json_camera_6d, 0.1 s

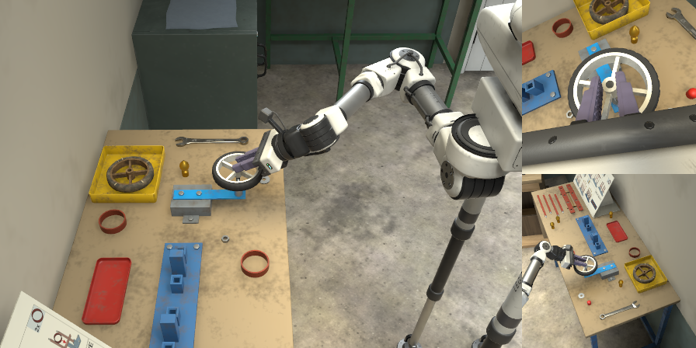R -51 -25 1274, -78 28 56, 25 -67 69, 19. Base. Camera 1013, 0 -72 -69
{"arm": {"position": [-0.051, -0.025, 1.274], "rotation": [-0.573, -0.682, -0.455, 0.251, -0.674, 0.695], "gripper": 0.019}, "base": [0.000, 0.000, 0.000]}

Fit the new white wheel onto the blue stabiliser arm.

{"arm": {"position": [-0.051, -0.018, 1.281], "rotation": [-0.572, -0.682, -0.455, 0.251, -0.674, 0.695], "gripper": 0.001}, "base": [0.000, 0.000, 0.000]}
